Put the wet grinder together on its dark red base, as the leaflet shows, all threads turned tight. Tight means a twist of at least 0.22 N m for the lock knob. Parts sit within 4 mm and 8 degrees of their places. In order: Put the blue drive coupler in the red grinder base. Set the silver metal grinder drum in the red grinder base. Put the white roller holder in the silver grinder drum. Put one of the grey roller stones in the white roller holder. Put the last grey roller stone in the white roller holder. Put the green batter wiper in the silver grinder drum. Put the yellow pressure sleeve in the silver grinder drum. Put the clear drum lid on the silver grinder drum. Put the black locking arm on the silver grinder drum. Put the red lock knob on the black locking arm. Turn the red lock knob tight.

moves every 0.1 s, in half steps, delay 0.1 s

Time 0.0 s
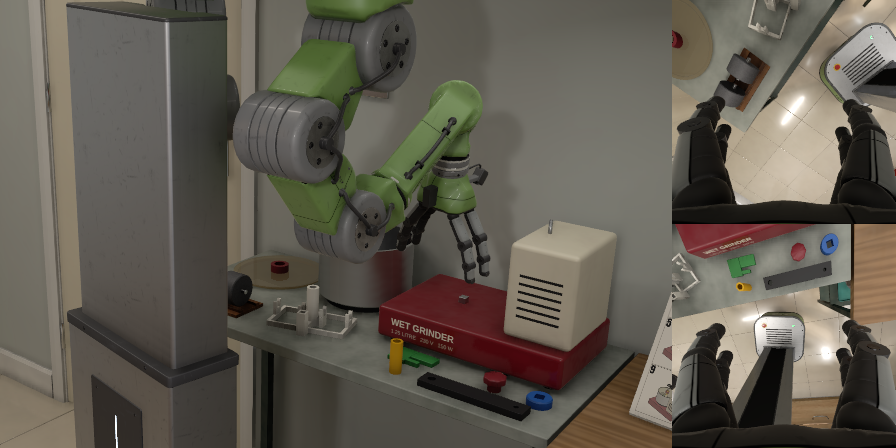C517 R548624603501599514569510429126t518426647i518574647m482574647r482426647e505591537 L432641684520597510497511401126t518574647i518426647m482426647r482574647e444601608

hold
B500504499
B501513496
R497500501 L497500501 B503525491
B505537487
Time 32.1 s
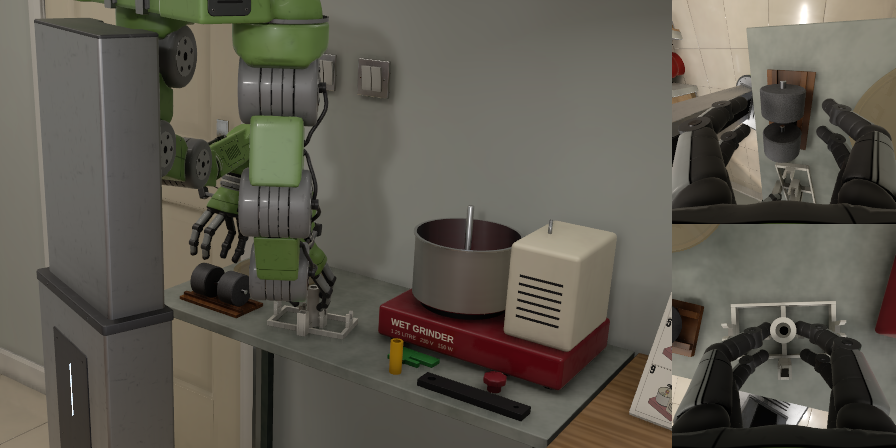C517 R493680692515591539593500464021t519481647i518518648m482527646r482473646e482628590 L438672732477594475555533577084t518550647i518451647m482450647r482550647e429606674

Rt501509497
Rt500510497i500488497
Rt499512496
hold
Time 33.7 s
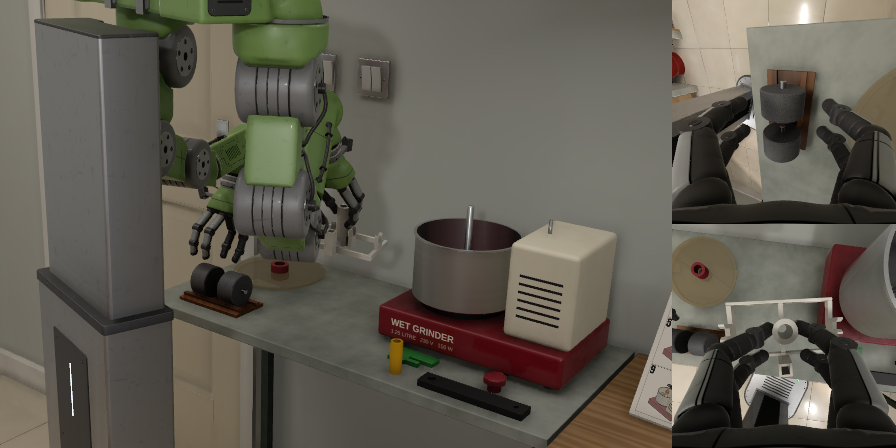C517 R508632693520591538588500453020t518483647i518519649m482527646r482473646e485616602 L438672732477594475555533577084t518550647i518451647m482450647r482550647e429606674

R577390494500514500500
R590404489498512499500
R602418484498512499500
R613438480501510498500
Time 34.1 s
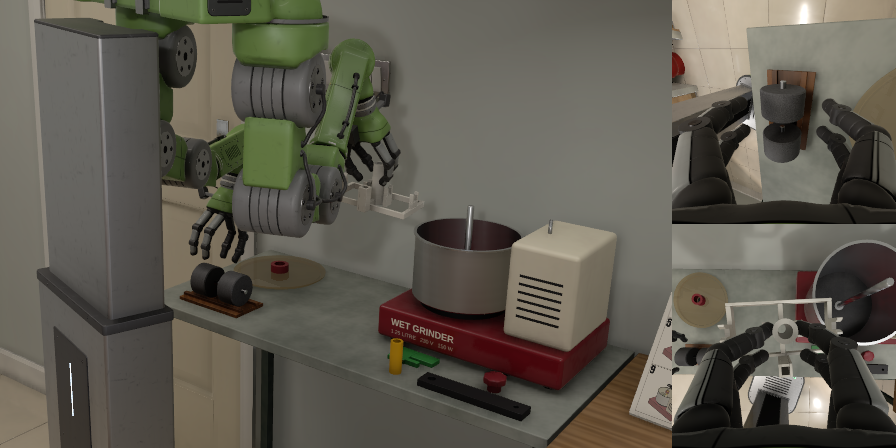C517 R526609691523591535583500444020t518483647i518519649m482527646r482473646e492602611 L438672732477594475555533577084t518550647i518451647m482450647r482550647e429606674

R619454476501508498500
R622468474
R622480474
R610500476
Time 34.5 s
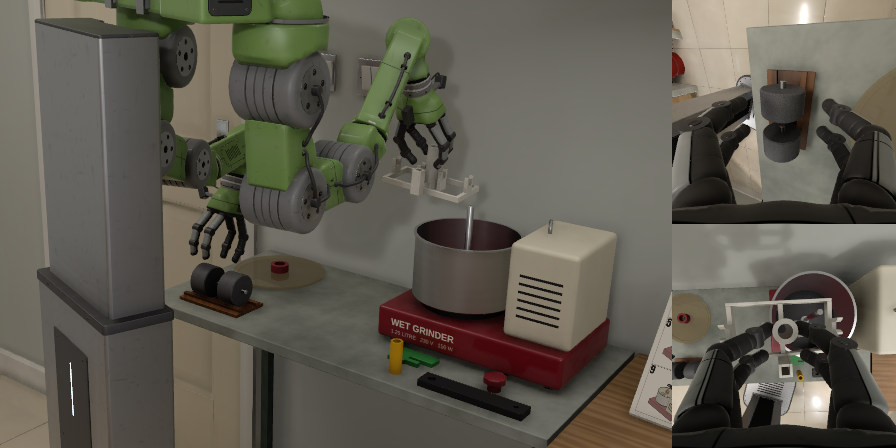C517 R553600687525591533580500441020t518483647i518519649m482527646r482473646e505593614 L438672732477594476555533577084t518550647i518451647m482450647r482550647e429606674

R590516480501498498500
R554526486
R519532494
R502524496
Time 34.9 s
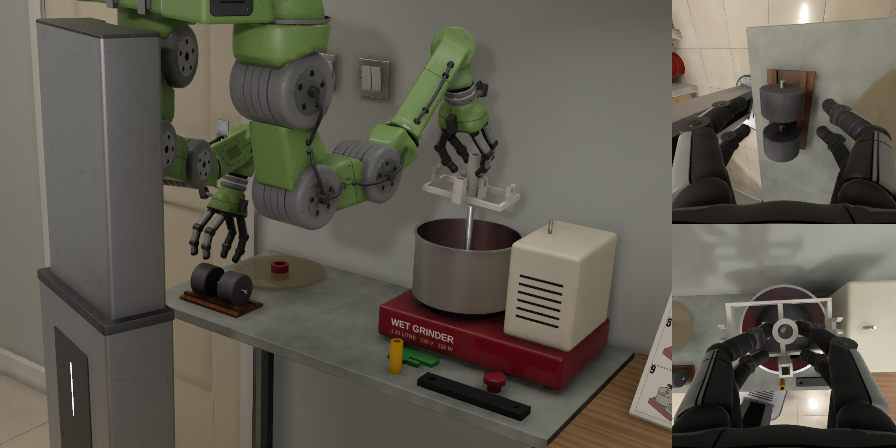C517 R570605684525591534581500441020t518483647i518519649m482527646r482473646e515592614 L438672732477594476555533577084t518550647i518451647m482450647r482550647e429606674

hold
hold
hold
R499500497 L501498498
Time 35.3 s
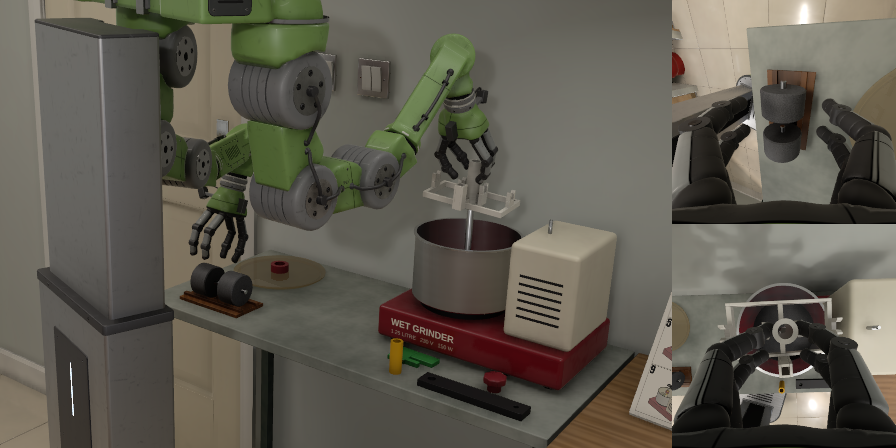C517 R570607684525591534581499441020t518483647i518519649m482527646r482473646e514594613 L438672732477594476555533577084t518550647i518451647m482450647r482550647e429606674

hold
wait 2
R497496496
hold
hold
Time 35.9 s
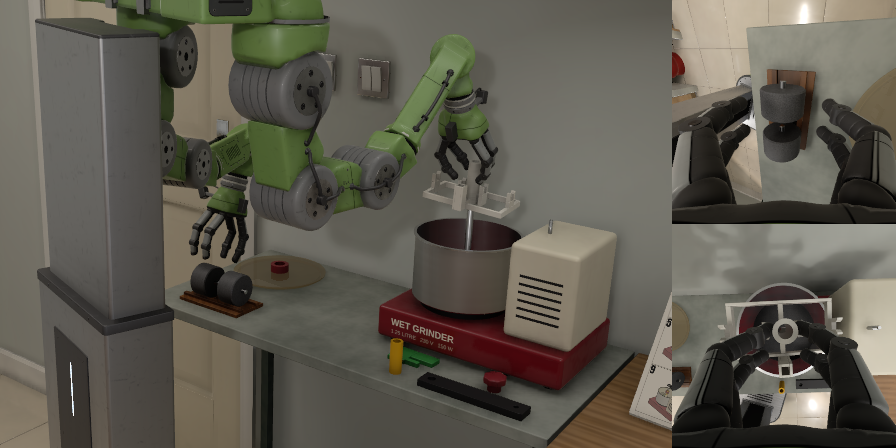C517 R570607684525591534581499441020t518483647i518519649m482527646r482473646e514594613 L438671732477594476555533577084t518550647i518451647m482450647r482550647e429606674

hold
R499500493500504500500
R498500490500508500500
R498504490
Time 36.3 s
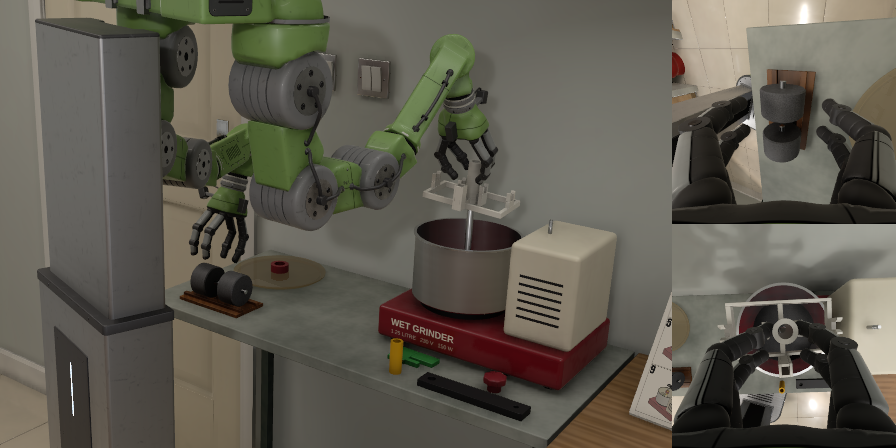C517 R570607683526591533580499440020t518483647i518519649m482527646r482473646e514595613 L438672732477594475555533577084t518550647i518451647m482450647r482550647e429606674

R498510495
R499514497
R499514497
hold
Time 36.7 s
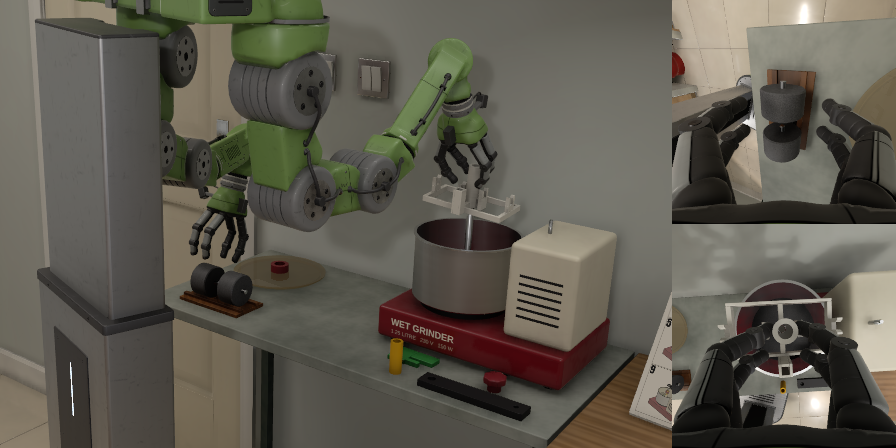C517 R570609683526591533579499438020t518483647i518519649m482527646r482473646e513596612 L438671732477594476555533577084t518550647i518451647m482450647r482550647e429606674

hold
hold
hold
R496508503494500499500
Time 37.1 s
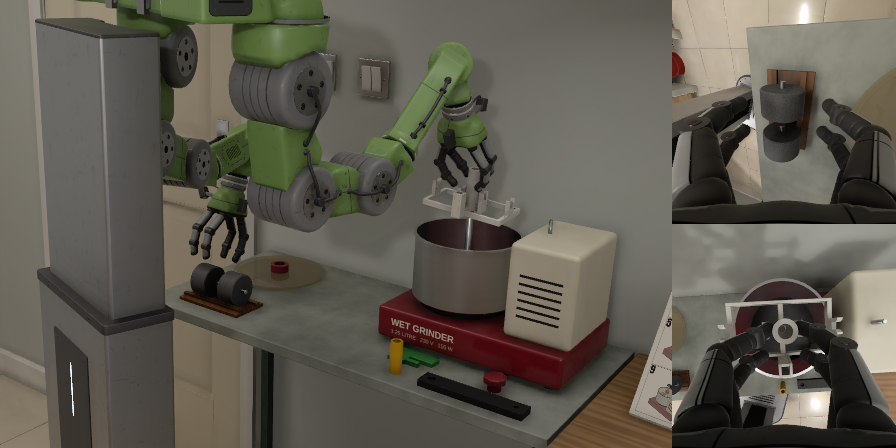C517 R570610682526591533579499438020t518483647i518519649m482527646r482473646e513597612 L438671732477594476555533577084t518550647i518451647m482450647r482550647e429606674

R496518507487500496500
R497526505488500496500
R496538503492500498500
R498558499
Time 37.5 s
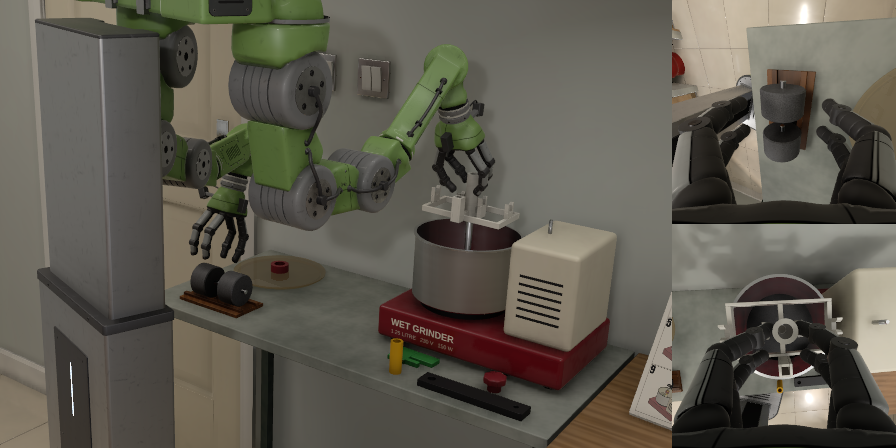C517 R569614684528592526579494439020t518483647i518519649m482527646r482473646e512596614 L438672732477594476555533577084t518550647i518451647m482450647r482550647e429606674

R499574497
R498584495
R498586495
R499584497
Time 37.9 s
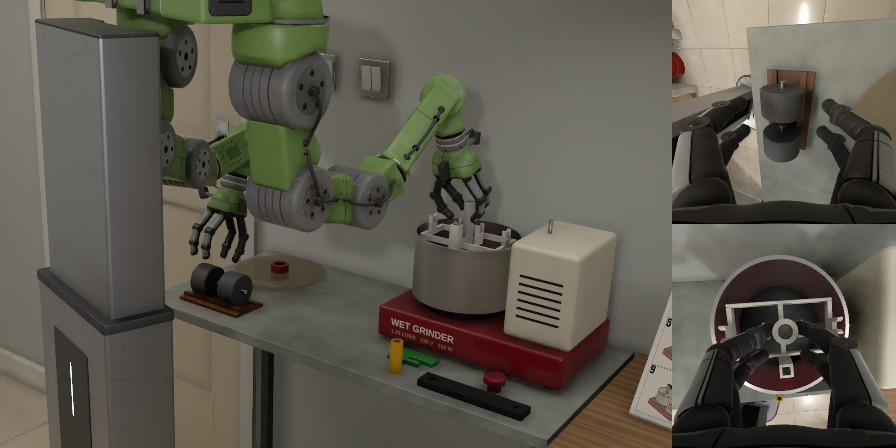C517 R569630684528593524579492439020t518483646i518519649m482527646r482473646e510604612 L438671732477594476555533577084t518550647i518451647m482450647r482550647e429606674

R499580497
R499562497
R499542497
R500526496
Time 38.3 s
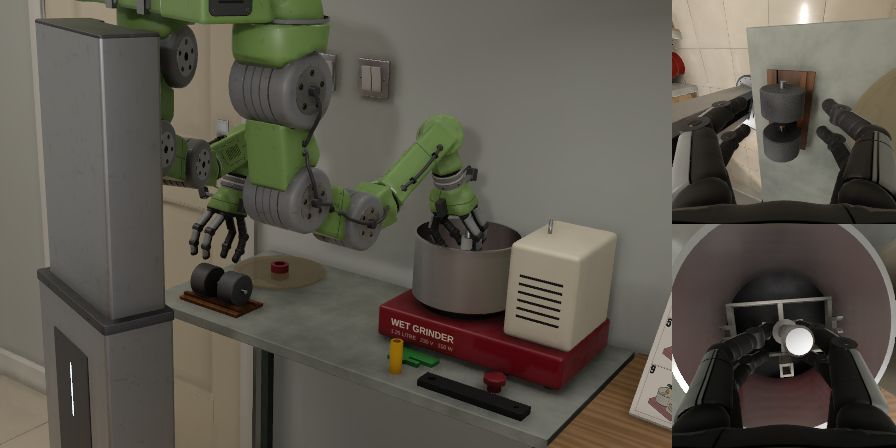C517 R569647684528593524579492439020t518483646i518519649m482527646r482473646e508612609 L438672732477594476555533577084t518550647i518451647m482450647r482550647e429606674

R500516496
R499506497
hold
hold
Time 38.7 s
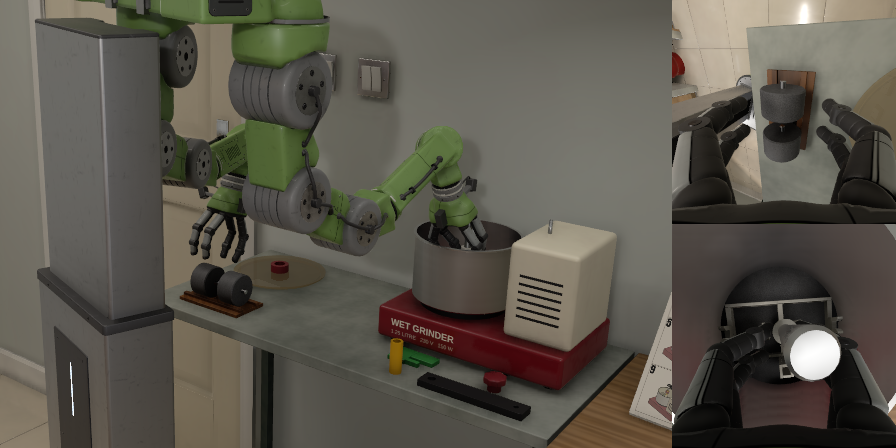C517 R569651684528593525579492439020t518483646i518519649m482527646r482473646e507613608 L438671732477594476555533577084t518550647i518451647m482450647r482550647e429606674

hold
Rt500499500i500493498 L494522490t500494500i500503500m500505500r500496500
R499498497t500499500i500499500 L487544485
Ri500501500m500501500r500499500 L487548485i500503500r500496500
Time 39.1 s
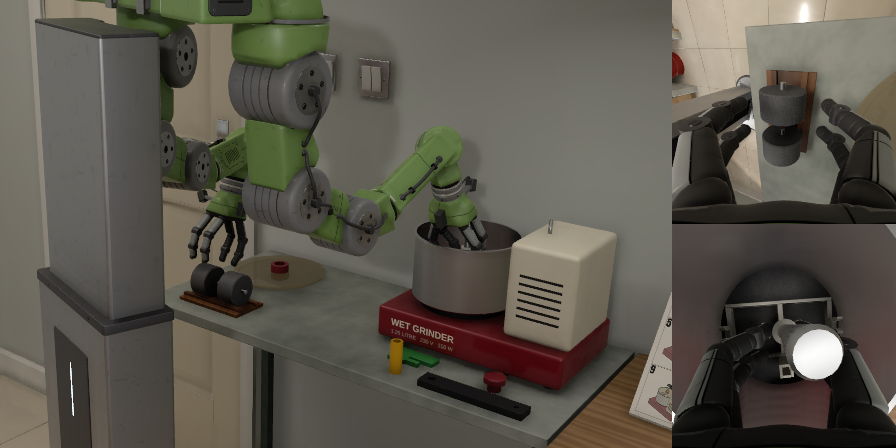C517 R569651684528593525579492439021t518482647i518519649m482527646r482473646e507613608 L437675731477594475555533576080t518547647i518452647m482452647r482548647e429607673

R499498497t500499500i500502500m500502500r500498500 L491540487i500504500m500505500r500495500
Ri500502500m500503500r500497500 L492530489m500505500
R502498496t500498500i500503500m500504500r500496500 L493520492t500499500i500504500m500505500r500495500
Rt500492500i500507498m500506500r500494500 Lt500496500i500504500m500501500r500495500
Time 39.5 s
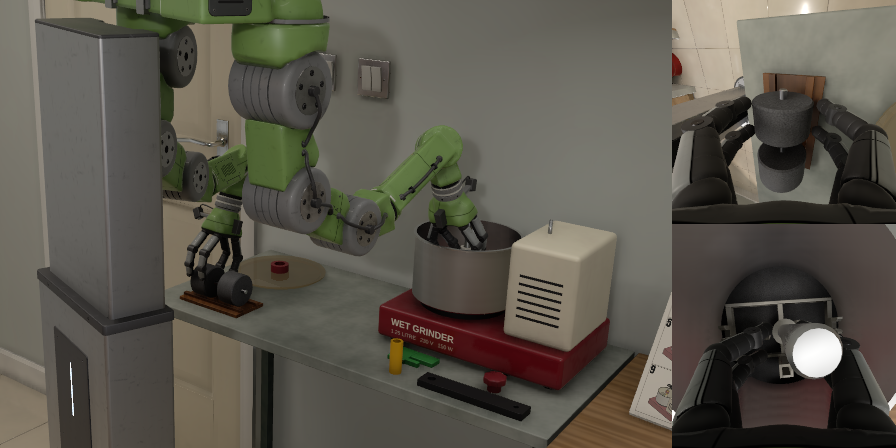C517 R569651684528593525579492439025t518480647i518521650m482530646r482471646e507613608 L435683729477594475555533576073t518544647i518456647m482457647r482543647e428611671

Rt500492500i500509497m500504500r500496500 L499502497t500496500i500504500m500501500r500495500
Ri500506498m500501500r500499500 Lt500495500i500499500m500500499r500500499
Ri500503499m500498500r500502500 Lt500499500i500501500m500502500r500499500
Rm500497500r500504500 Lt500485498i500523496m500524497r500478496
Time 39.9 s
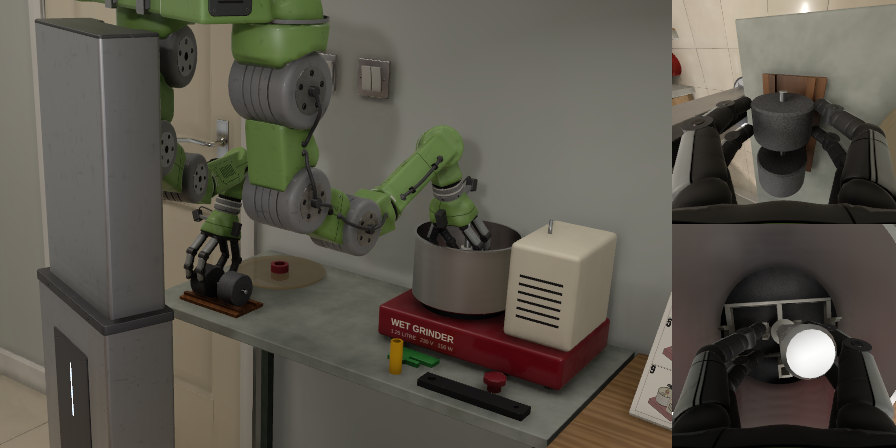C517 R569651684528593525579492439040t518472647i518529647m482533646r482467646e507613608 L435684729477594475555533577069t518541647i518456647m482456646r482542647e428612671

Ri500499499m500496500r500504500 L499498497t500471493i500544487m500544488r500457487
R497494496t500496500i500503499m500500501r500499500 L499494497t500461487i500556477m500556478r500446477
R493476492t500490500i500509500m500507500r500493500 L501478498i500554478
R487456485t500485500i500515500m500513500r500487500 L502458501
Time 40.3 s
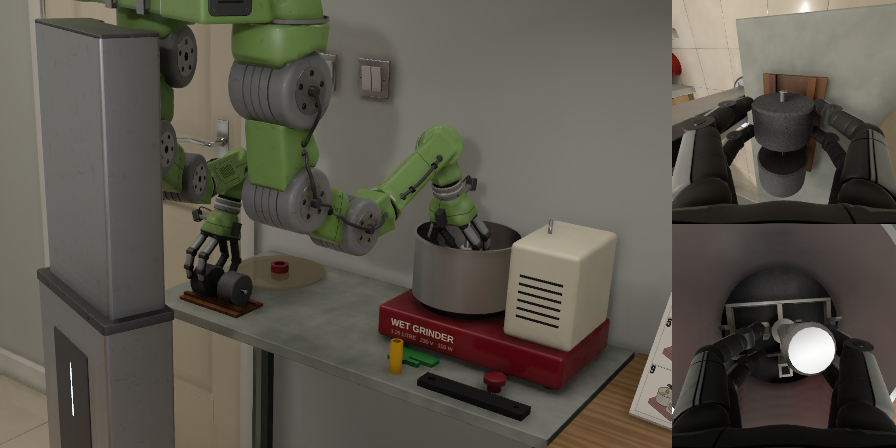C517 R569650684528593525579492439044t518470647i518530646m482531647r482469646e507613608 L435684728477594475555533576064t518539647i518459646m482459646r482540646e428612671

R481438479t500483500i500518500m500517500r500483500 L508448506503500499500m500553478
R476430472t500487500i500514500m500514500r500486500 L519446512504500497500t500462487
R469428460501502498500 L541446529507502490500
R462436441500498496500 L565448548513502482500
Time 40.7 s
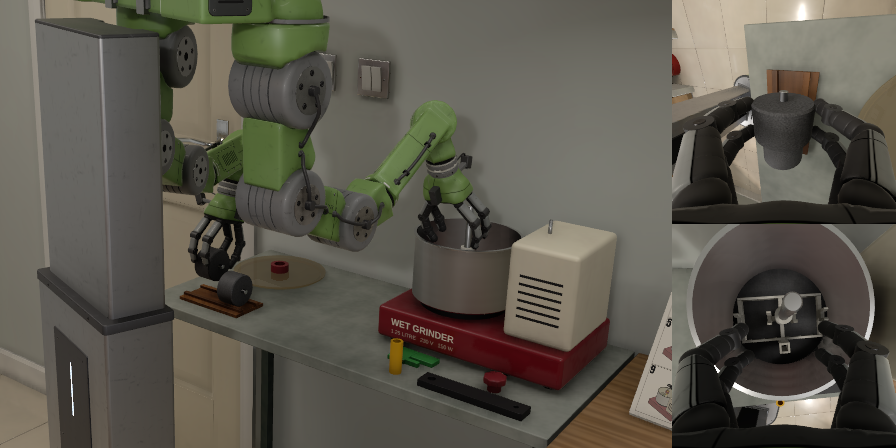C517 R565637679529592525579492439080t518452647i518548647m482548647r482452647e506611606 L438673731479595478556530577064t519539646i518459646m482459646r482540646e428608671

R458464419497488492500m500501500 L583448557523502476500
R457494398494476490500 L596446554528502471500
R456514391492458489500e442518406 L604442529531502469500
R460522395490448488500e440514410 L611438506531500469500e505514476
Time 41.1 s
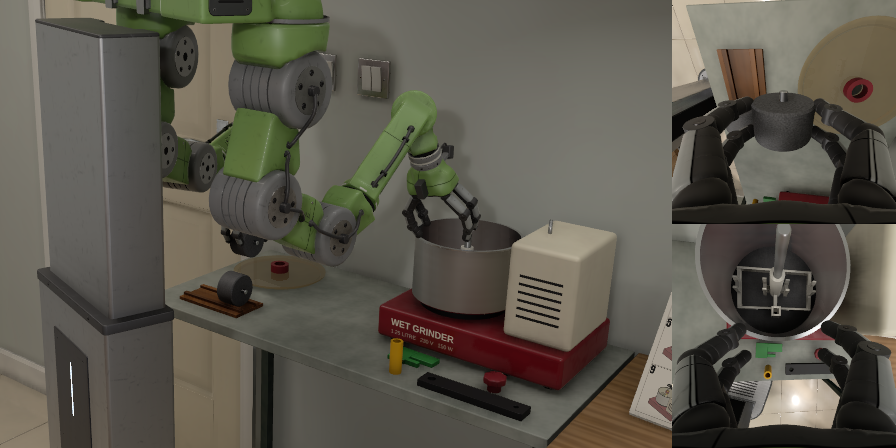C517 R556631661532591528585485450083t518450647i518549647m482550647r482450647e497613593 L458663744497600495561506579064t519539646i518459646m482459646r482540646e431608675

R471520419493462492500e452508434 L612440482529500470500e503510468
R480514446495480497500 L612440468525500472500
R489508472 L610442459520500477500
L607444450516500481500
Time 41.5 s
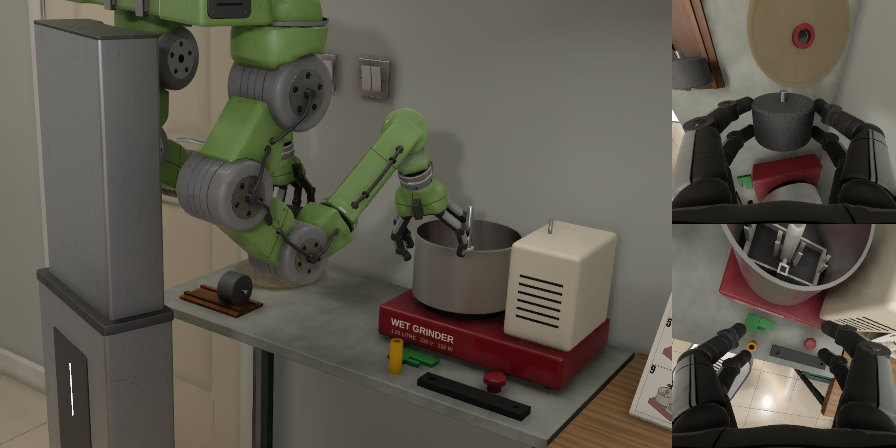C517 R550635646529590531594479473083t518450647i518549647m482550647r482450647e486615578 L483650740518597515559477577064t519539646i518459646m482459646r482539646e432610669

R501502498 L605446445512498486500
L604444442506498492500
L603442437
L602444434499498502500
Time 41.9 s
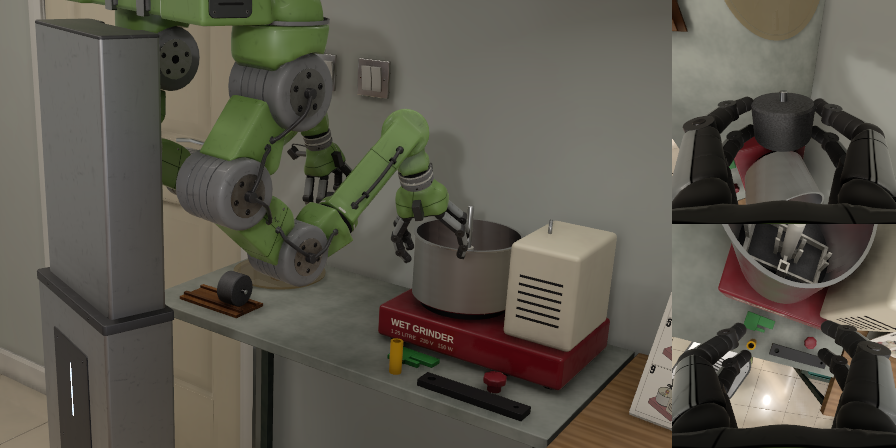C517 R550635646529591531594479473083t518450647i518549647m482550647r482450647e485615577 L507639729525594522556467576064t519539646i518459646m482459646r482539646e437610667

L602446434496498509500
L602448434491498513500
L604450435488498516500
L604454433485498517500
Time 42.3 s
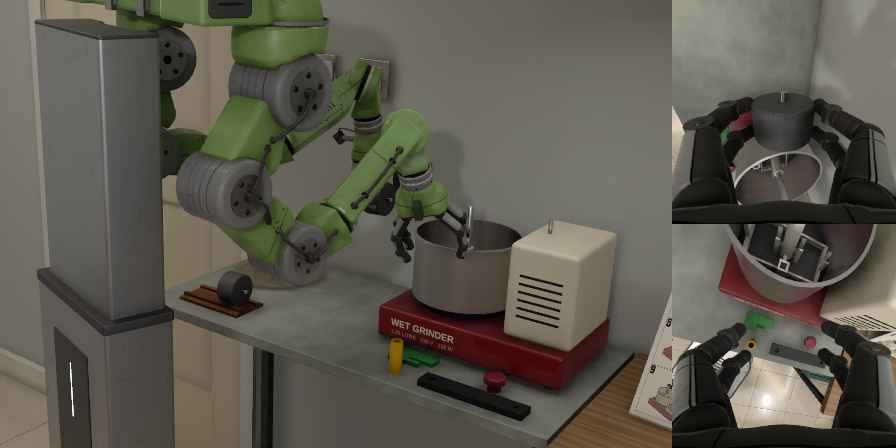C517 R550635646529591530594479473083t518450647i518549647m482550647r482450647e485615577 L530629715516597518557476578064t519539646i518459646m482459646r482539646e454601670

L606460434485498517500
L603468437486498515500
L591486442487498513500
L575508452490500511500
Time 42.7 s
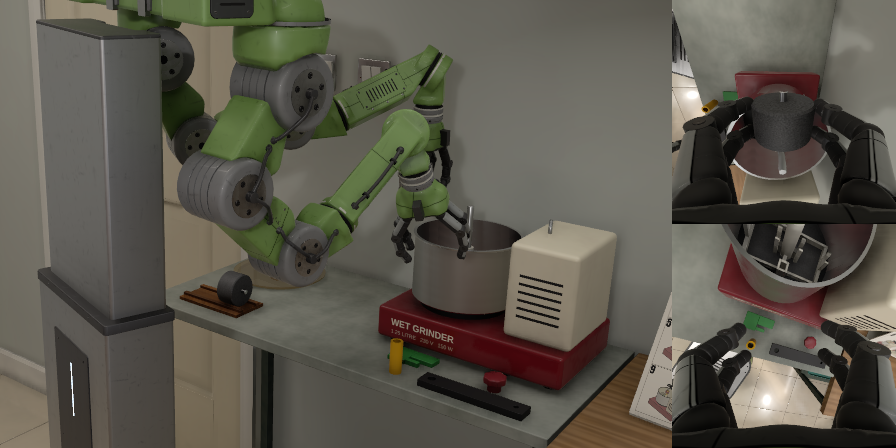C517 R550635646529591530594479473083t518450647i518549647m482550647r482450647e485615577 L553622700501600507558494581064t519539646i518459646m482459646r482539646e478583672

L546536469493500505500
L518554487
L501564498499500497500
L496564504
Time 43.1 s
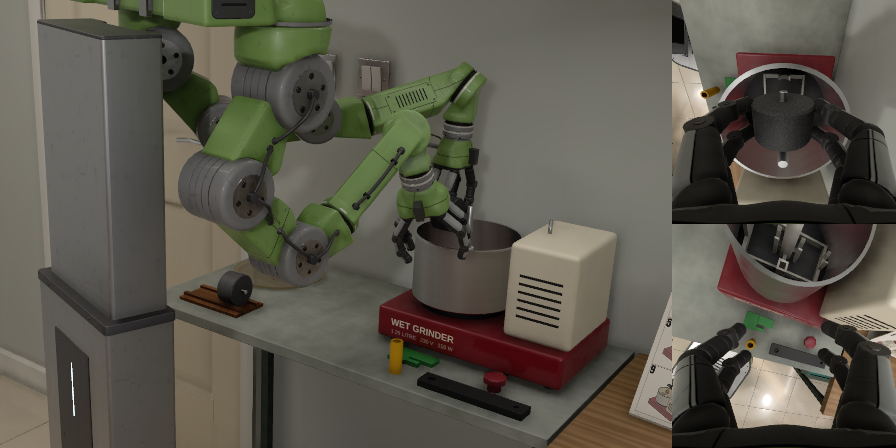C517 R550635645529591531594479473083t518450647i518549647m482550647r482450647e485615577 L562632694496600503558500582064t519539646i518459646m482459646r482539646e490580672

L496556504
L496544503
L497526501
hold
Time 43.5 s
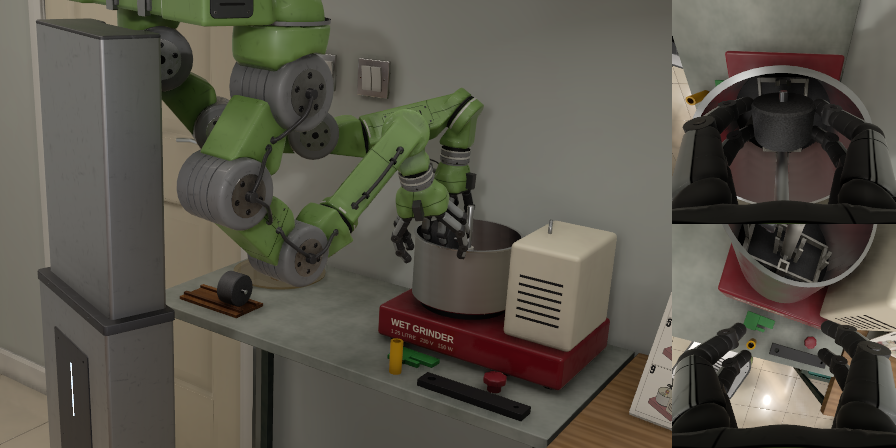C517 R550635646529591531594479473083t518450647i518549647m482550647r482450647e485615577 L562644695496600502558500582064t519539646i518459646m482459646r482539646e490588672

hold
L496496500
hold
hold
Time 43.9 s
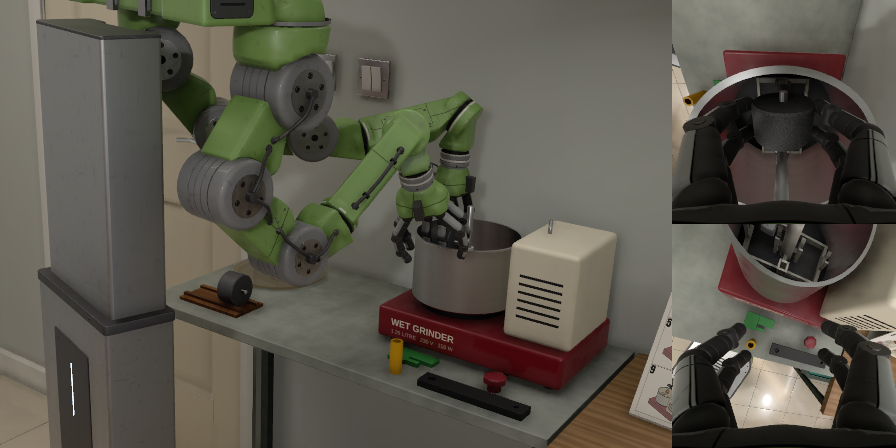C517 R550635645529591531594479473083t518450647i518549647m482550647r482450647e485615577 L562645695497600503558500582064t519539646i518459646m482459646r482539646e489589672

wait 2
L496494500
R497500501 L493494501
hold
R496498500
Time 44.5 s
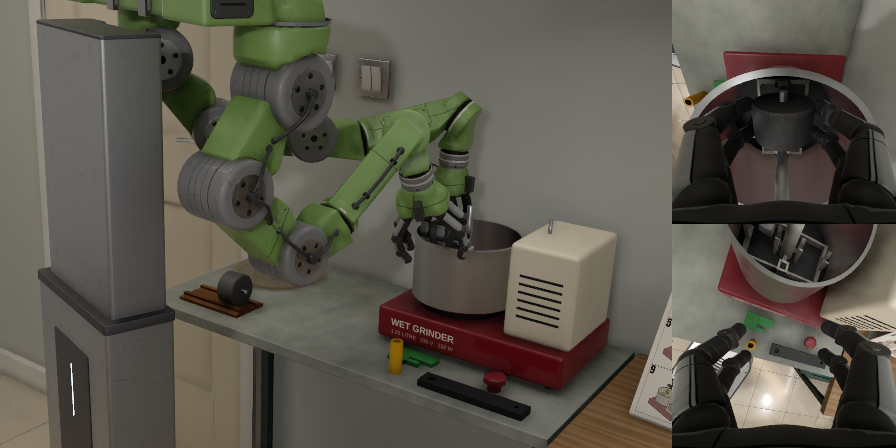C517 R550635646529591531594479473083t518450647i518549647m482550647r482450647e485615577 L561645695497600503558500582064t519539646i518459646m482459646r482539646e489589672

hold
hold
L496496498
L496500498
L496504498
